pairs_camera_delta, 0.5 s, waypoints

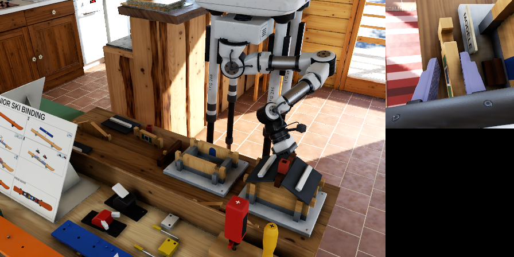R 360 147 1168, 44 89 -7, -47 16 -87, 29. Base. Camera 750, 0 -86 -52

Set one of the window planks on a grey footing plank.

position x=+0 y=+3 z=+1 grip=-29
